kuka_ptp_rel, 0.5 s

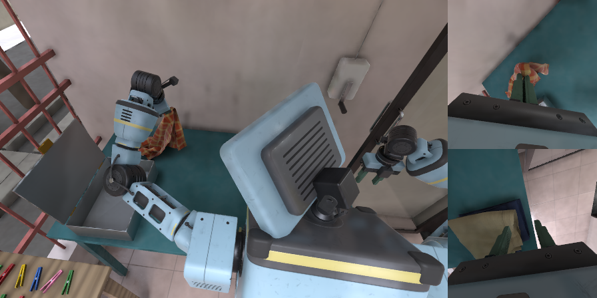R joints 132 58 -68 122 107 -110 67, 428 -263 903, 0 0 -100, 2 -100 0, 49. L joints 130 68 -52 83 78 -102 -45, 576 528 1009, 48 1 -87, -72 -57 -41, 2. Torso joints 231. Base. Camera -107 202 1569, 67 8 -74, 14 -99 2

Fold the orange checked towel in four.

R: PTP_REL {A1 0.02, A2 -0.03, A3 0.00, A4 0.02, A5 0.02, A6 -0.01, A7 0.06}
L: PTP_REL {A1 4.77, A2 -3.14, A3 3.75, A4 7.06, A5 -2.14, A6 -0.21, A7 0.46}
L: GRIP(0.0)
